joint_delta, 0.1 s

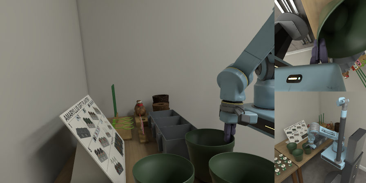R joints -74 51 -52 136 82 39 27, 377 195 118, 13 0 -99, 99 2 13, 2. Torso joints 581. Base. Camera 688 748 369, -5 -99 -12, -99 6 -9

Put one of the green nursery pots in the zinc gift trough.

R483464475501429494559498
